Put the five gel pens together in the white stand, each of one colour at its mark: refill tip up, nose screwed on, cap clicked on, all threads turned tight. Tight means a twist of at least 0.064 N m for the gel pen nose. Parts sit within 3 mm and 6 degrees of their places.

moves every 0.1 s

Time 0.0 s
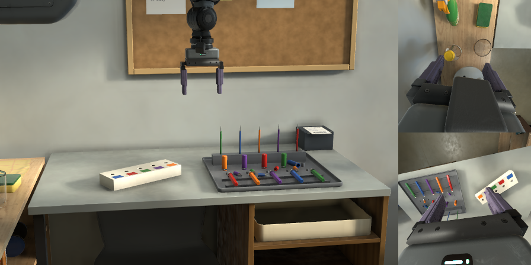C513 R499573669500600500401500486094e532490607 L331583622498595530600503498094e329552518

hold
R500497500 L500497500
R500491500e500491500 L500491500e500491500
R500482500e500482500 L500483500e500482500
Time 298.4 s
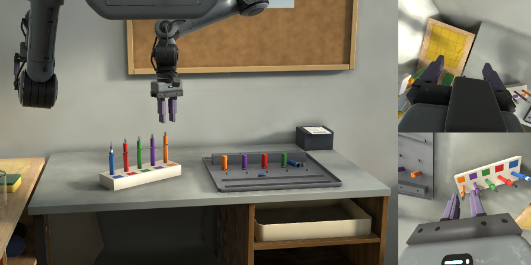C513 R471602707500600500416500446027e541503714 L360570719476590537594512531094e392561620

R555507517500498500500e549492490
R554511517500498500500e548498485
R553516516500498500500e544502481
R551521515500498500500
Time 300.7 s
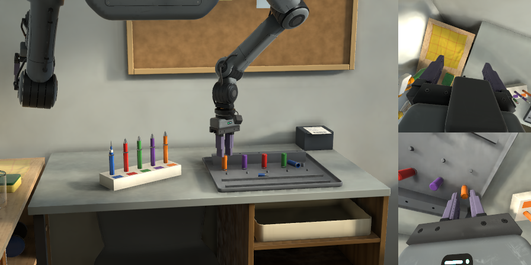C513 R518636722500600500421500439027e566513700 L360570719476590537594512531094e392561620

R500515500
R500512500500500500500
R500507500
R500504500
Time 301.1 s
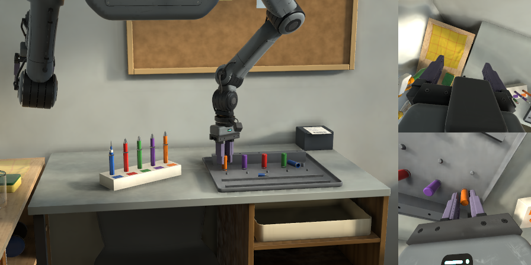C513 R518642722500600500421500439027e564517700 L360570719476590537594512531094e392561620

hold
hold
R500500500500500500473
hold
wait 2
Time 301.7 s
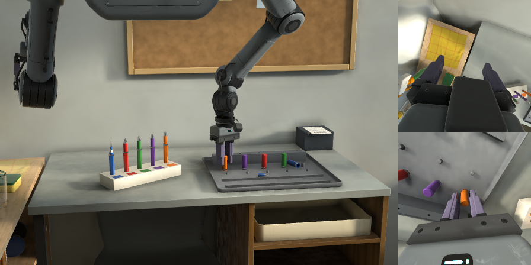C513 R518642722500600500421500439021e563517700 L360570719476590537594512531094e392561620

hold
hold
hold
hold
R500492500
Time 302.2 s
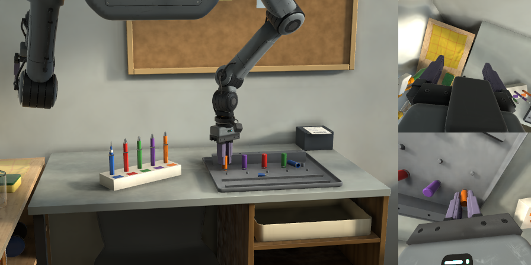C513 R518642722500600500421500439017e563517700 L360570719476590537594512531094e392561620

R498483500e506488503
R492476500501500500500e506486504
R483473498502500501500e505487504
R471470496502500502500e501489505
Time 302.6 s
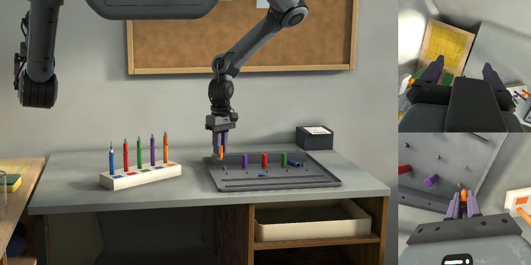C513 R515633722499600502421500439017e566512701 L360570719476590537594512531094e392561620

R462468495503500503500e494491508
R454466494503500503500
R452467493503499503500
R452468493504499503500
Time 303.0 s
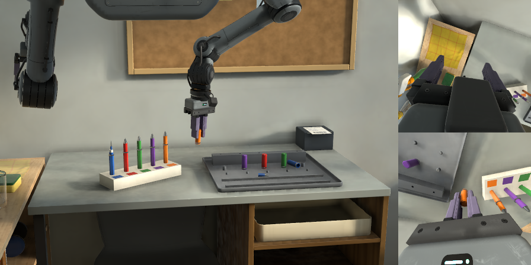C513 R493616719494600507421500438017e562508705 L360570719476590537594512531094e392561620

R454471493504500503500e476495512
R459476494504500503500
R464480495503499502500
R470485495503500502500
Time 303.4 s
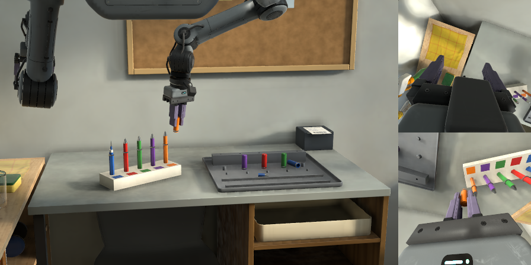C513 R478607716490599512422500438017e552507709 L360570719476590537594512531094e392561620

R475489497503500502500
R483495497502500502500
R489499499501500502500
R495501499
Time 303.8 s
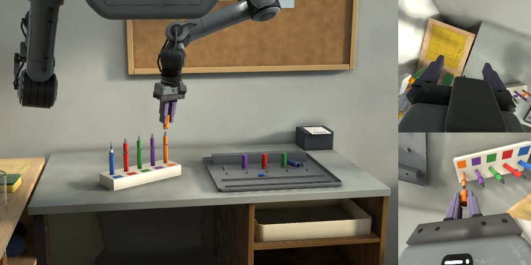C513 R469604715487598515422500438017e547508711 L360570719476590537594512531094e392561619

hold
R500500500
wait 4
R501503500
R502507501
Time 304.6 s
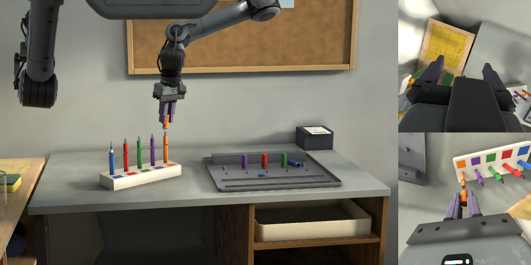C513 R469605715487598515422500438017e547508710 L360570719476590537594512531094e392561620

R502510500e499502500
R501511500
R499508500
R500507499
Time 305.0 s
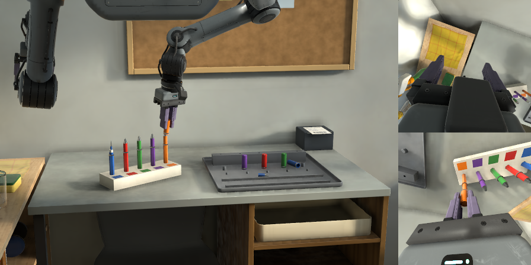C513 R470609715487598515422500438017e546510710 L360570719476590537594512531094e392561620

R500505500
hold
R498501502
R496500504
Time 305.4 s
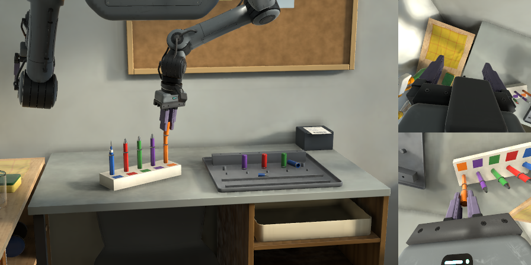C513 R469610716487598515422500438017e546510710 L360570719476590537594512531094e392561620

R496500504
hold
R500501501
R500502500
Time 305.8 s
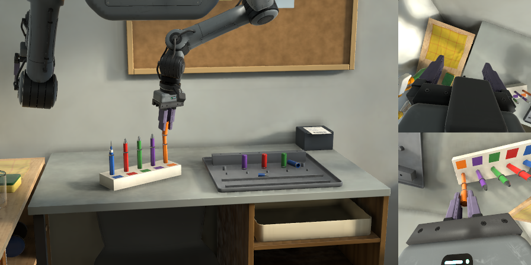C513 R468610717487598515422499438017e545511710 L360570719476590537594512531094e392561620

R501503499
R502502498
hold
hold
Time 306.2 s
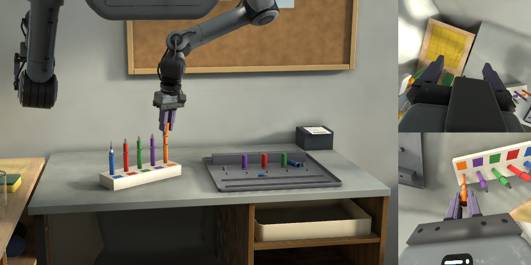C513 R469611716487598515422500438017e546511710 L360570719476590537594512531094e392561620

R500501500
hold
hold
R499500500498500498500
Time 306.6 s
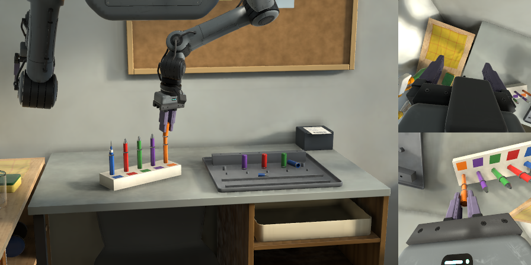C513 R469611716487598515422500438017e546511710 L360570719476590537594512531094e392561620

R499500500495500496500
R499501501494500494500
R500502501493500493500
R500503501493500494500
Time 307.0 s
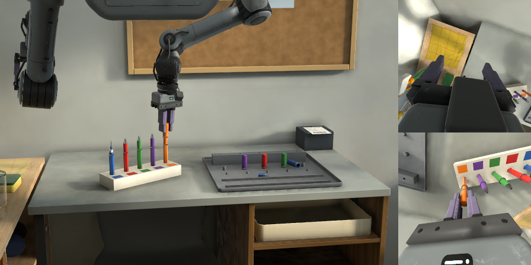C513 R469612716495600507422500438017e539511711 L360570719476590537594512531094e392561620

R499505501495500496500
R499507501497500497500
R500507500
R500507500
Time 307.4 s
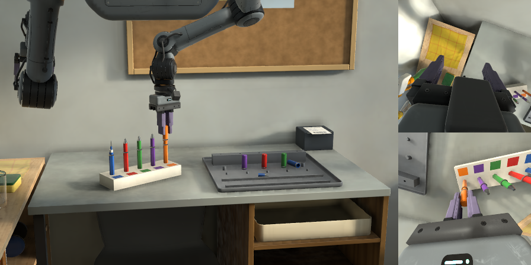C513 R468615717500600501422501438017e534512711 L360570719476590537594512531094e392561620

R500508500
R500508500
R500507500
R500507500
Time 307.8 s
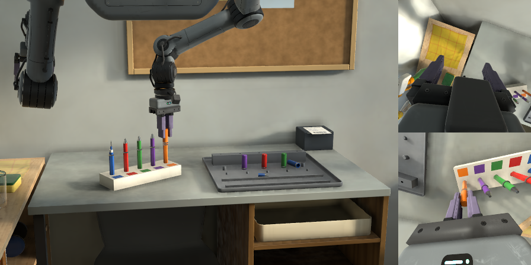C513 R468617717500600502422501438017e534514711 L360570719476590537594512531094e392561620

R501508499
R501508500500500500500
hold
R501504499
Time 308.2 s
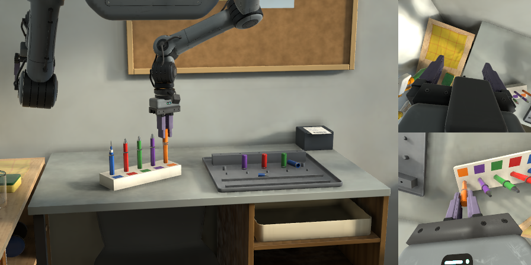C513 R468617717500600500422500438017e533514711 L360570719476590537594512531094e392561620

R501500498e500497501
R501497499
R500495501
R500496501
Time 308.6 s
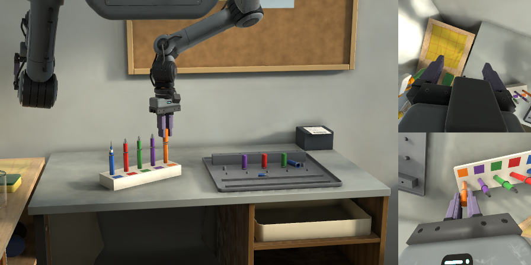C513 R468616716500600501422500438017e534512711 L360570719476590537594512531094e392561620

hold
R500499500
hold
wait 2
R500503500
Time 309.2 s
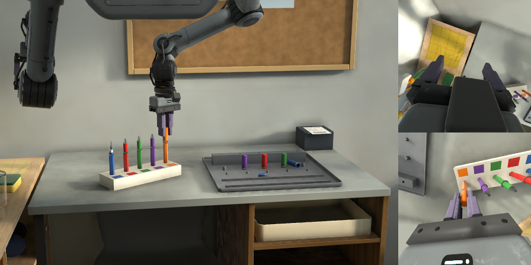C513 R468616716500600501422500438017e534512711 L360570719476590537594512531094e392561620

R500505500500500500510
R500504500
hold
hold
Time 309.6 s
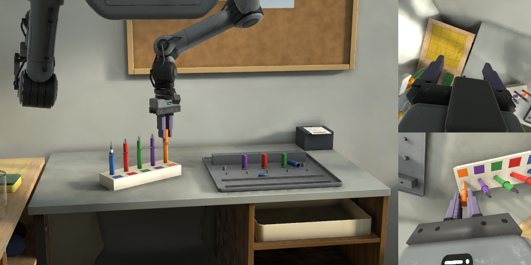C513 R468617716500600501422500438017e533513711 L360570719476590537594512531094e392561620

hold
hold
hold
hold
R500492500
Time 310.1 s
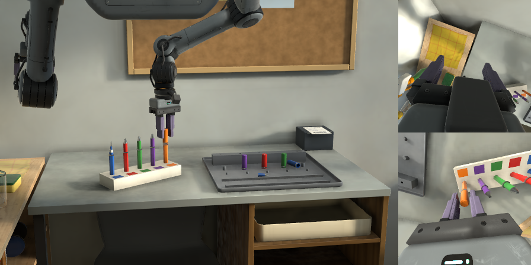C513 R468617716500600501422500438027e533513711 L360570719476590537594512531094e392561620

R501483501
R504475501
R510471501
R526474503
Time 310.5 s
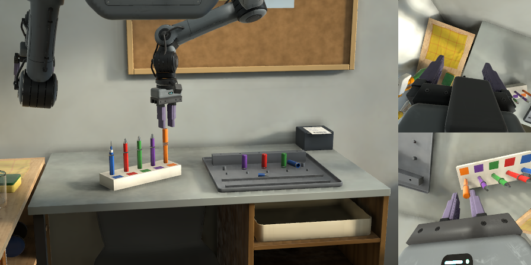C513 R470607717499600501422500438027e538508712 L360570719476590537594512531094e392561620

R543481505e542482498
R555490506e550482493
R559497507
R560504506
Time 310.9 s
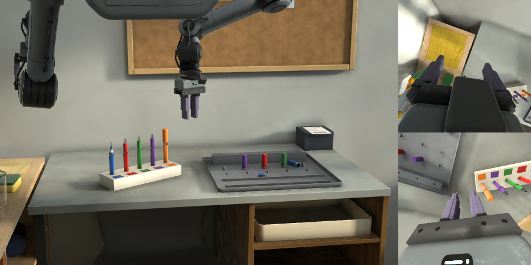C513 R492602720500600501422500438027e558501709 L360570719476590537594512531094e392561620

R560509506
R559515506
R556520506e534496478
R551526506500501500500
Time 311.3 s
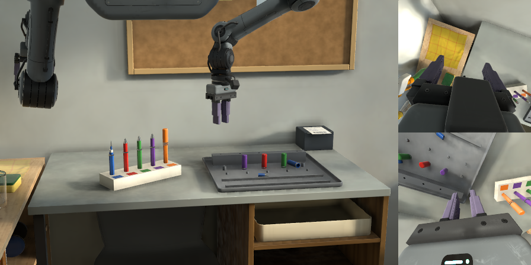C513 R518608722500600501422500438027e577499699 L360570719476590537594512531094e392561620

R545530506500501500500
R535534503
R524534503
R514530502
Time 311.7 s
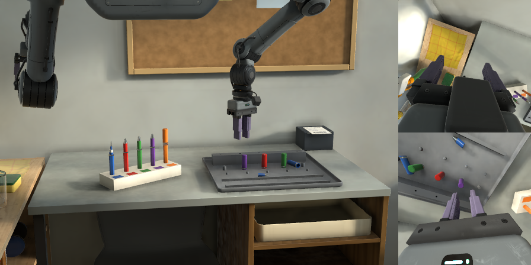C513 R533620724500600500421500438027e581504694 L360570719476590537594512531094e392561620

R507526501
R503520500
R501513500
R501506501
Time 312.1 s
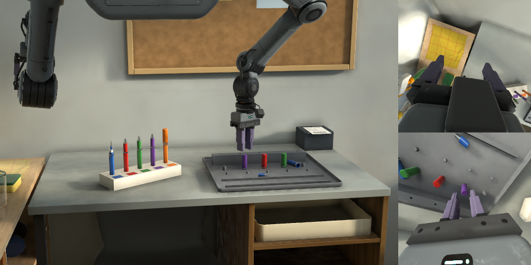C513 R536631724500600500421500438027e579508694 L360570719476590537594512531094e392561620

R501502500
hold
hold
hold
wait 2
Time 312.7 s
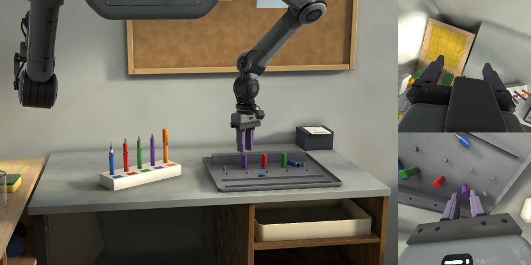C513 R536632724500600501421500438027e579509694 L360570719476590537594512531094e392561620

R499506500e494501505
R498512501e491505505
R498516501
R499518500499501500500
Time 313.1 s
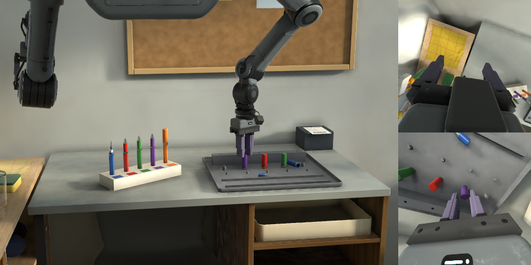C513 R536637724500600500421500439027e576511695 L360570719476590537594512531094e392561620

R500516500
R500512501
R500507499
R500504500
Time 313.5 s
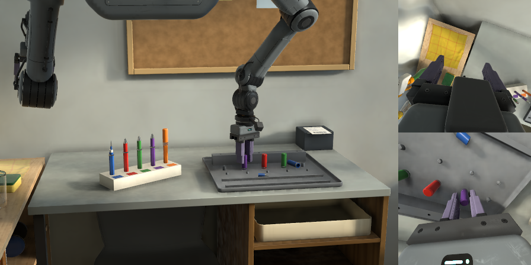C513 R536642725500600500421500439027e573514695 L360570719476590537594512531094e392561620

hold
hold
R500500499500500500473
hold
R500500500
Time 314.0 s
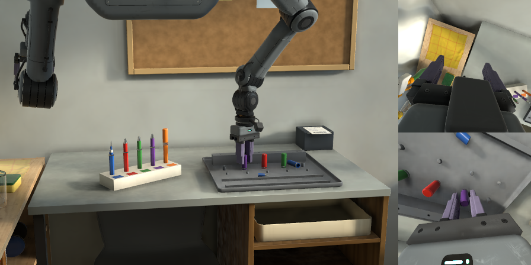C513 R536642725500600500421500439027e573515695 L360570719476590537594512531094e392561620

hold
hold
hold
hold
hold
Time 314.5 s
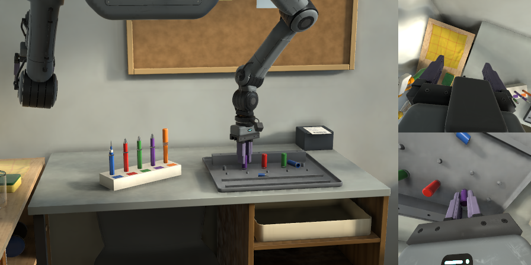C513 R536642725500600500421500439017e573515695 L360570719476590537594512531094e392561620

R500492500
R500484500500499500500
R500475500501496500500
R497468500501493501500
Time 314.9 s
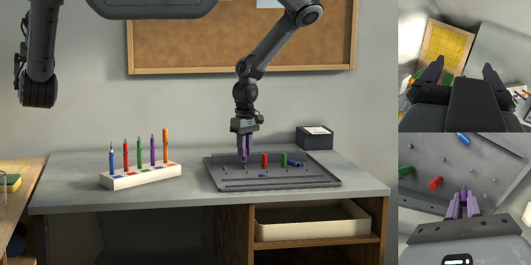C513 R535634724499600501423500436017e576511695 L360570719476590537594512531094e392561620

R490462498501489501500e513476501
R481458497502485502500e510475503
R470457495502484502500
R461460492501483502500
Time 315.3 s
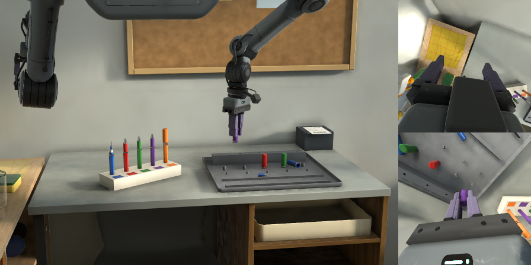C513 R525615723496600503439500421017e581501695 L360570719476590537594512531094e392561620

R453466491501483503500
R449473490501484503500
R446479489501484503500e473496521
R444483489501484503500
